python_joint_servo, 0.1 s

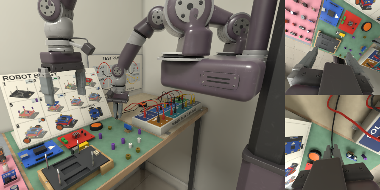R joints -41 67 19 62 0 28 90, 436 136 51, 5 4 -100, -76 -65 -7, 11. L joints 40 2 53 94 0 31 -23, 309 401 233, 1 0 -100, 30 -95 0, 94. Torso joints 826. Base. Camera -158 550 358, 68 -68 -27, -70 -71 1
right.servo_j([-0.710, 1.175, 0.328, 1.081, 0.004, 0.489, 1.574])
right.gripper.move(0.011)
left.servo_j([0.707, 0.032, 0.919, 1.649, 0.005, 0.535, -0.405])
left.gripper.move(0.094)
torso.move(0.826)
base.move(0.000, 0.000, 0.000)

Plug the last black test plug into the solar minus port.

right.servo_j([-0.680, 1.111, 0.375, 1.150, -0.002, 0.400, 1.242])
right.gripper.move(0.010)
